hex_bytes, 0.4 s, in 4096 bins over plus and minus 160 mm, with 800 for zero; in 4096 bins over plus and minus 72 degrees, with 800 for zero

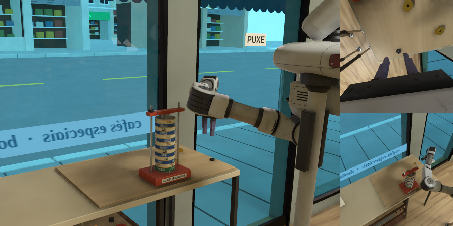R 180 428 1575, 0 100 0, -58 0 81, 40. Base. Camera 583, 0 21 98, 100 -1 0

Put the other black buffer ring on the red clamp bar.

6B6835B84800800800A3C800800800
